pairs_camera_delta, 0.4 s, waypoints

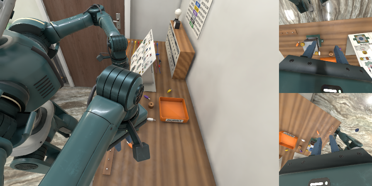R -44 134 376, -6 69 72, -76 44 -48, 26. L -99 -52 697, -6 70 71, 34 -66 67, 60. Base. Camera 687, 7 -69 -72

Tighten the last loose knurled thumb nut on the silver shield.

R: position x=+0 y=+0 z=+0 rotation rx=-0.1 ry=+0.0 rz=+0.1 | L: position x=+0 y=+3 z=+4 rotation rx=+0.1 ry=+0.0 rz=+0.0 | base forward=+0 left=+0 turn_left=+0.0
